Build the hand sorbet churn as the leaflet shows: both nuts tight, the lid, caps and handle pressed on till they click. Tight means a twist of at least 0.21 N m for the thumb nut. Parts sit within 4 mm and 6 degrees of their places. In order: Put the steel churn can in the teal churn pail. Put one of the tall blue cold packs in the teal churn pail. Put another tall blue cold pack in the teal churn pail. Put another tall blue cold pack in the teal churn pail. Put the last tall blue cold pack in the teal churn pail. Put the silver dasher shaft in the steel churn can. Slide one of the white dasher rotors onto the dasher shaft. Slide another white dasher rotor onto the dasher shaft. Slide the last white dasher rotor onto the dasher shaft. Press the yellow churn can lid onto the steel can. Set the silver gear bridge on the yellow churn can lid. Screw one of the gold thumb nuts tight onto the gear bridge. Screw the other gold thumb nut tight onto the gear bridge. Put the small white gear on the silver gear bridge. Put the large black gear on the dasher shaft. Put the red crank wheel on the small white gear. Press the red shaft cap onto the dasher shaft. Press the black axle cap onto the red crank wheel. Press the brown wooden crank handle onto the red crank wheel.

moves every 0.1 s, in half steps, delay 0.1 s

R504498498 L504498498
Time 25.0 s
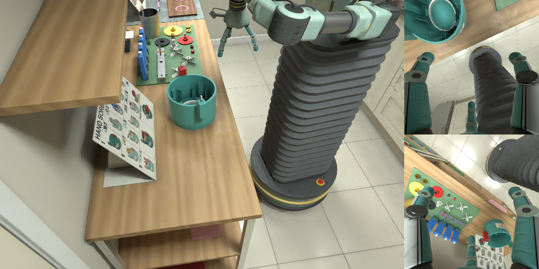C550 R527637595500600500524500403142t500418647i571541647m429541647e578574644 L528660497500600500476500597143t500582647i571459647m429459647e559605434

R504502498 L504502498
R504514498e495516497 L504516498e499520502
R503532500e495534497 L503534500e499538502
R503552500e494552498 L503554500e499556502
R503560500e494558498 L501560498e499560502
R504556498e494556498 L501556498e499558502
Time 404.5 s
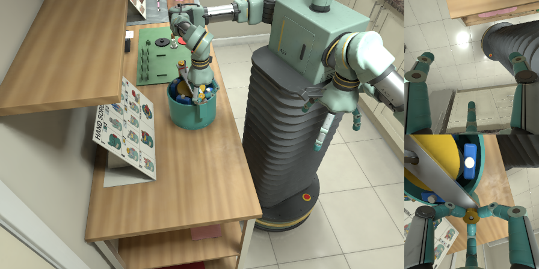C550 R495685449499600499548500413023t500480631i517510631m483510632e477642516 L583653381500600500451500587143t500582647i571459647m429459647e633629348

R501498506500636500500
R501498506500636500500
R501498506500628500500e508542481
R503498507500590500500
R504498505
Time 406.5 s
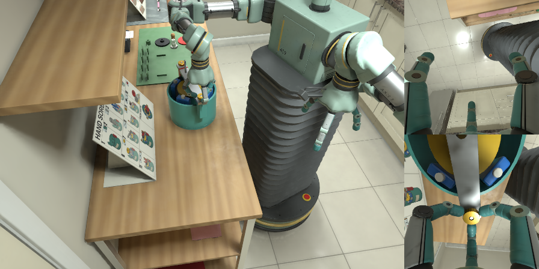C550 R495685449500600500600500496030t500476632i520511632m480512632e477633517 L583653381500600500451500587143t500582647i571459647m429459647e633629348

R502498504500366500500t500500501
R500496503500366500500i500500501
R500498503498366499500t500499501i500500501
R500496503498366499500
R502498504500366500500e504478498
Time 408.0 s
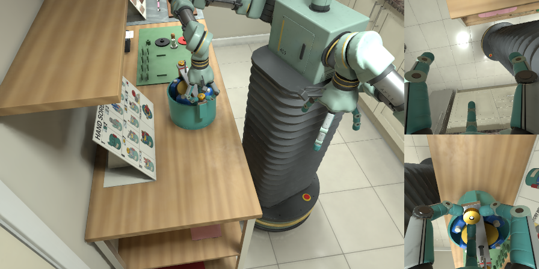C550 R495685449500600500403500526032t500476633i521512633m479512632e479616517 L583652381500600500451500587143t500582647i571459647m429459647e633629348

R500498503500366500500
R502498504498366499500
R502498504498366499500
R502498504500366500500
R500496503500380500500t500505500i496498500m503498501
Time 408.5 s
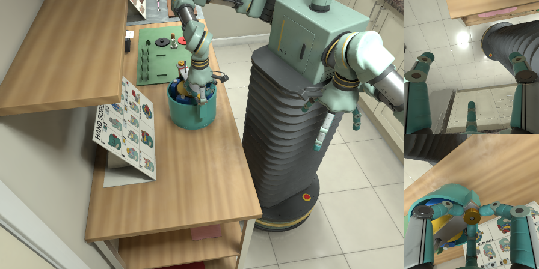C550 R495685449501600500434500425032t500476633i521512633m479512632e481612517 L583652381500600500451500587143t500582647i571459647m429459647e633629348

R500498503500454500500t500503499i496498498m503498499
R500498503500542500500t500510495i488493492m512493493
R500498503500608500500t500501499i498498499m503499499e493520503
R500498503500630500500t500504498i493496497m506497497
R500496503500634500500t500508496i488494493m511494493
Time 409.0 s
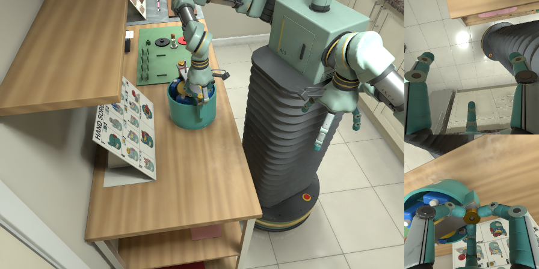C550 R495686449501600500419501441025t500479632i518509632m483510632e480613517 L583653381500600500451500587143t500582647i571459647m429459647e633629348

R502498504499634502500t500511494i485493490m513492491
R502498504499634502500t500510494
R500496503500634500500t500508495i487494492m511493493
R500496503500634500500t500506496i488495493m509494494
R500496503500636500500t500505497i490496495m508495495
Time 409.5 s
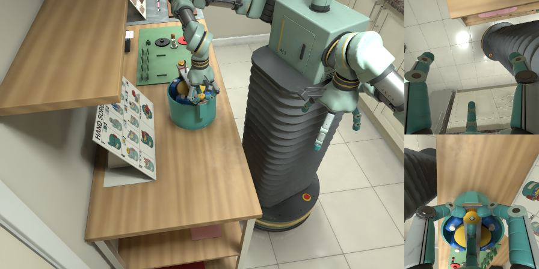C550 R495686449500600500407500536023t500480632i517509631m483509631e479617517 L583652381500600500451500587143t500582647i571459647m429459647e633629348

R502496504500636500500i491497495m507495496
R502498504500634500500t500505497m506496496
R502498504500634500500t500504498i492498496e494530498
R502498504500634500500m505496497
R502498504500634500500
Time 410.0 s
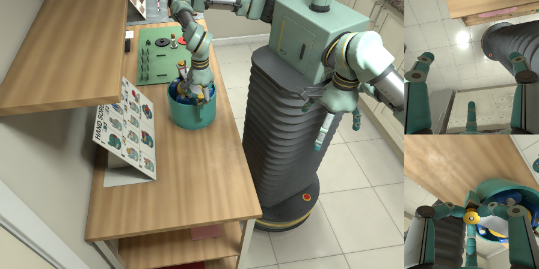C550 R495686449500600500481500598024t500479632i517509632m483509632e478622518 L583653381500600500451500587143t500582647i571459647m429459647e633629348

R502498504500634500500i493498497
R502498504502634501500m506497497
R502498504502634501500
R502498504500634500500
R502498504500634500500
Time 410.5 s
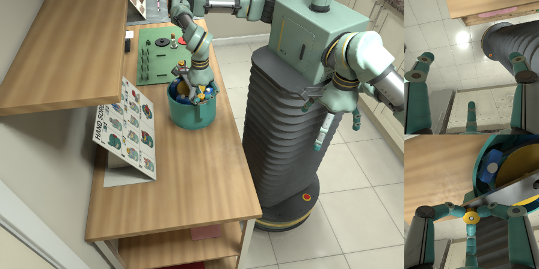C550 R495686449500600500573500568024t500479632i517509632m483509632e477627517 L583652381500600500451500587143t500582647i571459647m429459647e633629348

R502498504500636500500
R502498504500636500500m505497497e497538493
R502498504500634500500t500504498i494498497
R502498504500634500500
R502498504502634501500
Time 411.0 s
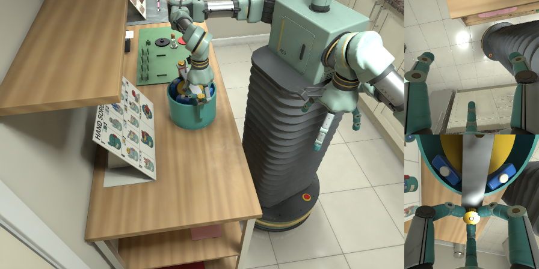C550 R495686449500600500597500474024t500479632i517509632m482509632e477635517 L583652381500600500451500587143t500582647i571459647m429459647e633629348

R500498503502634501500
R500498503500634500500
R500498503500634500500
R502498504500634500500e504546488
R500498503500632500500
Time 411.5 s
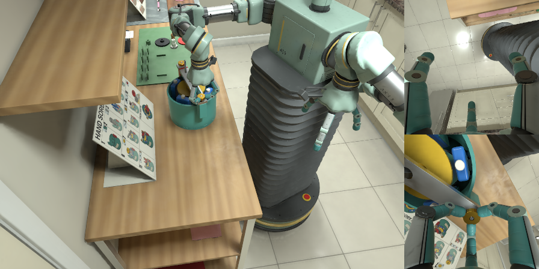C550 R495686449501600500530500405024t500480632i517510632m482509632e477642515 L583652381500600500451500587143t500582647i571459647m429459647e633629348

R500498503500624500500
R500498503500614500500
R500498503500592503500e506540487
R502498504500556500500
R502498504500524500500
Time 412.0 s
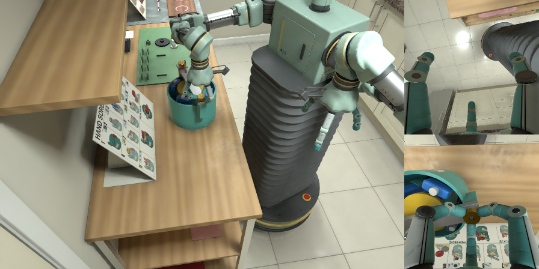C550 R495686449500600500457500410024t500480632i517510632m482509632e478649514 L583652381500600500451500587143t500582647i571459647m429459647e633629348

hold
hold
hold
R500498503499456502500t500502499i496499498m503498498
R500498503499412502500t500501500i499500500m501500500
R500498503499378502500t500499500i501500500m499501500
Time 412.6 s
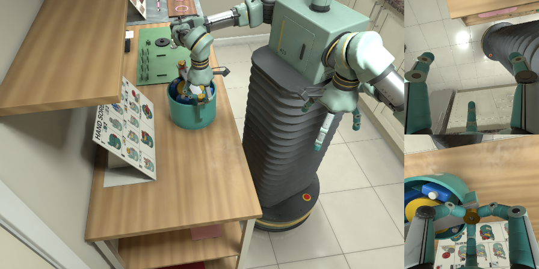C550 R495686449500600500463500407024t500479632i517510632m482509632e478650514 L583652381500600500451500587143t500582647i571459647m429459647e633629348

R500498503500370500500t500497500i503500500m498502500
R500498503500368500500i503500500
R500498503500368500500e497472508
R500496503500368500500
R502496504500368500500i501501500
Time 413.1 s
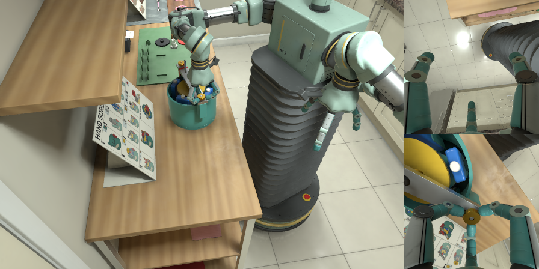C550 R495686449500600500548500412030t500477632i520511633m480511632e477643515 L583653381500600500451500587143t500582647i571459647m429459647e633629348

R500498503500368500500m500501500
R500498503498370499500
R500498503498370499500
R500496503498370499500
R502496504500368500500m499500501
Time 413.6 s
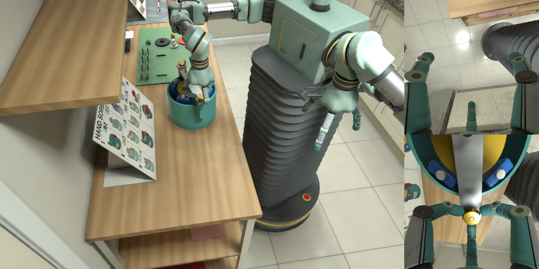C550 R495686449500600500600500501031t500476632i521512633m480512632e477634517 L583653381500600500451500587143t500582647i571459647m429459647e633629348

R502498504500368500500t500499501
R500498503500368500500
R500498503500368500500
R500496503498368499500e503480500
R500496503498368499500
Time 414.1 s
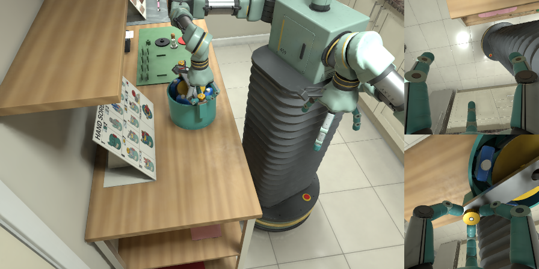C550 R495686449500600501562499579032t500475633i521512633m479512633e477628517 L583652381500600500451500587143t500582647i571459647m429459647e633629348

R500498503498368499500
R500498503499370502500
R502498504500370500500
R502496504500368500500
R502498504500368500500
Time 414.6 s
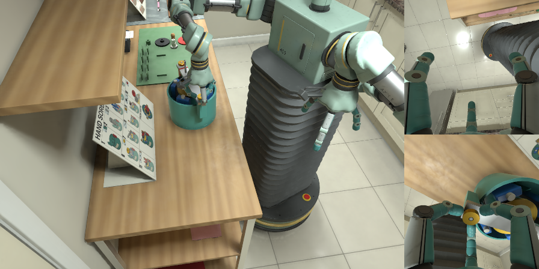C550 R495686449500600501459499591032t500475633i521512633m479512633e478621517 L583652381500600500451500587143t500582647i571459647m429459647e633629348

R500496503498368499500
R500498503498368499500
R500496503500384500500t500505500i496498500m504498500
R500498503500456500500t500506497i493496496m508496496
R500498503500542500500t500503500i497499500m503499500
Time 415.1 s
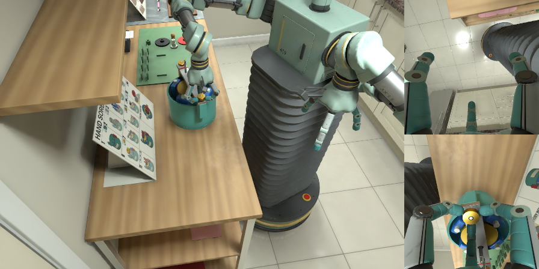C550 R495686449500600500402500520029t500478633i519511633m481511633e479617517 L583652381500600500451500587143t500582647i571459647m429459647e633629348

R499498504500604500500t500504497i495497497m506497496
R499498504500628500500t500508495i489494493m511493492
R500498503500632500500t500512492i485492489m515490488e494530498
R500498503500632500500t500511493
R500496503499632502500t500509495i488495493m512491492
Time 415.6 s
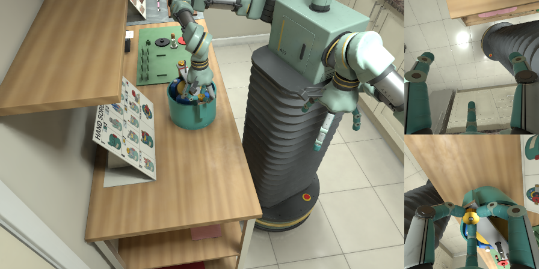C550 R495686449500600501435500576023t500480631i517508631m484510631e478620517 L583653381500600500451500587143t500582647i571459647m429459647e633629348

R500496503499632502500t500508496i489496494m511492493
R500496503499632502500t500507496i490497494m510492493
R500496503500632500500t500506496i491497495m509493494
R500496503500632500500t500505497i493498496m508494495
R500498503500632500500i494498497m507494496
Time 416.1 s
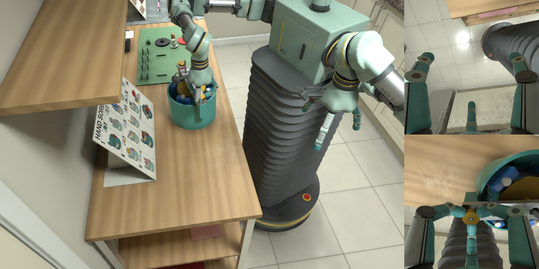C550 R495686449500600500537500593023t500480631i516509631m483510632e477627518 L583652381500600500451500587143t500582647i571459647m429459647e633629348

R500498503500632500500t500504498i494498497m506494496e497534493
R500498503500632500500i494498497
R500498503500632500500
R499498502500632500500
R499498502500632500500t500503498i495498497m506494496
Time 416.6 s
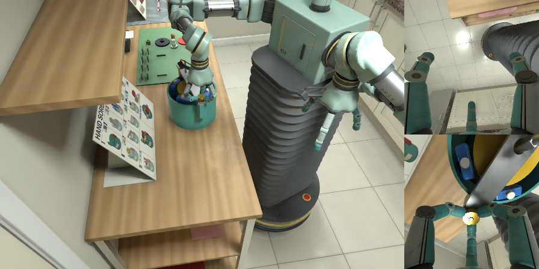C550 R495686449500600500598500520024t500480632i517509631m483510632e477634517 L583652381500600500451500587143t500582647i571459647m429459647e633629348

R499498502500632500500
R499498502500632500500e502540490
R499498502500632500500i494498497
R499498502500632500500t500504498i493498496m506494495
R498498503500632500500
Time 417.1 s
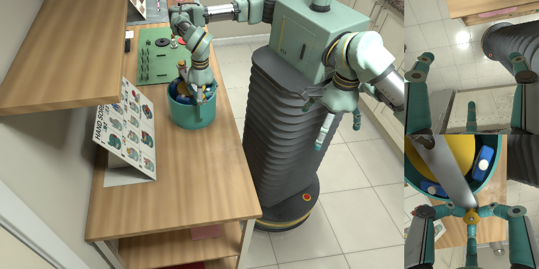C550 R495686449500600500577500436024t500480632i517510631m483510632e477640516 L583652381500600500451500587143t500582647i571459647m429459647e633629348

R498498503500630500500
R498498503500630500500i492497496
R499498504500632500500m506493496
R499498504500626500500m506493495e506538487
R499498504500588500500
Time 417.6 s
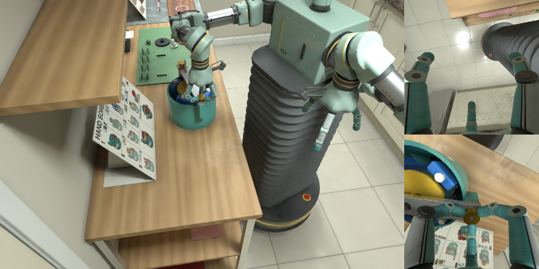C550 R495686449500600500489500401024t500480632i517509631m483510631e477648514 L583653381500600500451500587143t500582647i571459647m429459647e633629348

R499498504500546500500
hold
hold
hold
R500498503500500500500
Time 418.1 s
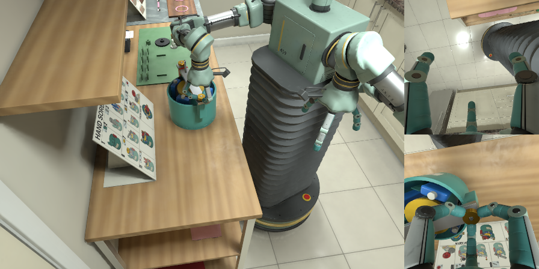C550 R495686449500600500451500413024t500479632i517509631m483510631e478651513 L583652381500600500451500587143t500582647i571459647m429459647e633629348

hold
hold
hold
R499498504500460500500i493498497m506495497
R498496506500422500500t500502499i497499499m502498499
R498496506500392500500t500499500i501500500m500501500
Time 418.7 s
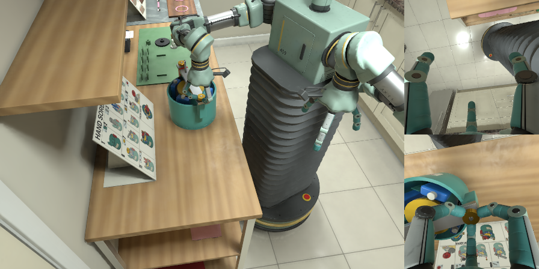C550 R495686449500600500460500408024t500479632i517510631m482509632e478650513 L583652381500600500451500587143t500582647i571459647m429459647e633629348

R498498506500386500500t500498500i502501500m499501500
R499498504500384500500t500498500i502501500m498501500
R500498503500384500500i501500499
R500496503500386500500t500499500m499501499
R500496503500386500500
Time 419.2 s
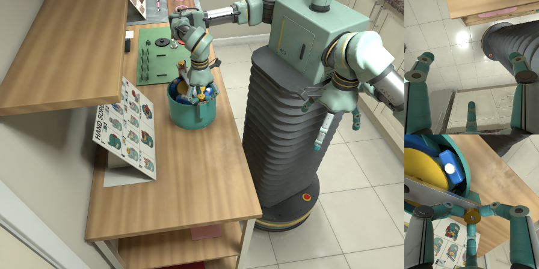C550 R495686449500600500543500410030t500477632i520512632m480510632e477642515 L583652381500600500451500587143t500582647i571459647m429459647e633629348

R499496504500388500500e499476504
R499496504498400499500t500504501i497498501m503499502
R502498504498464499500t500503499i497499499m502499500
R500498503500536500500t500509495i489494493m511494493
R500498503500590500500t500514491i481488485m519490485
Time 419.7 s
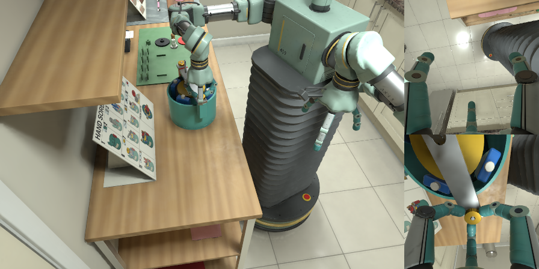C550 R495686449500600500587500451027t500480632i519512632m481511632e477639516 L583652381500600500451500587143t500582647i571459647m429459647e633629348

R500498503500608500500i481489485m519489485
R500496503500612500500t500510494i483491488m516490488
R500496503500614500500i483491489m515491489
R500496503500614500500t500509495i484492490m514491490
R500496503497614500500t500508496i485493491m513492491
